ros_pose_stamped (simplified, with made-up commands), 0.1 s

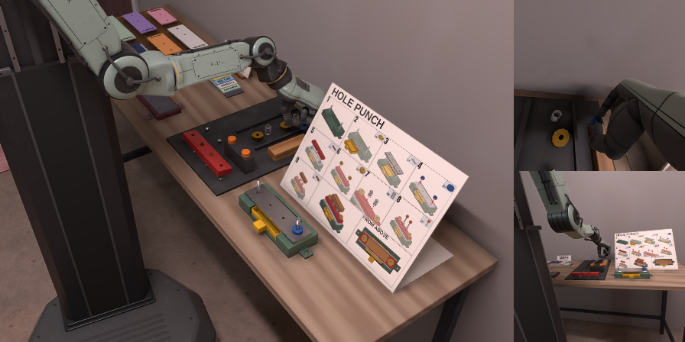R 22 591 45, 0 1 -100, 43 90 1, 8, tips 23 36 129, 24 72 132, 8 54 78, -14 50 70. Base. Camera 1073 6 921, -70 30 -65, 39 92 0
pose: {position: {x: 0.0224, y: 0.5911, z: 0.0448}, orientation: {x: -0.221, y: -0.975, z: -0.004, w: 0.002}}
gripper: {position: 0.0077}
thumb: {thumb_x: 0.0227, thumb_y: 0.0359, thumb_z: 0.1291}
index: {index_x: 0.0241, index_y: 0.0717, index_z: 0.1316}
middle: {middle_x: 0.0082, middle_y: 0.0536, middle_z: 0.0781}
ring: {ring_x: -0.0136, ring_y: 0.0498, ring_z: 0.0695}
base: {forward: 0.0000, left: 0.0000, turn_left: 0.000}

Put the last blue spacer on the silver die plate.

pose: {position: {x: 0.0298, y: 0.5537, z: 0.0620}, orientation: {x: -0.208, y: -0.978, z: 0.000, w: 0.001}}
gripper: {position: 0.0000}
thumb: {thumb_x: 0.0228, thumb_y: 0.0398, thumb_z: 0.1270}
index: {index_x: 0.0251, index_y: 0.0659, index_z: 0.1289}
middle: {middle_x: 0.0082, middle_y: 0.0531, middle_z: 0.0787}
ring: {ring_x: -0.0136, ring_y: 0.0498, ring_z: 0.0694}
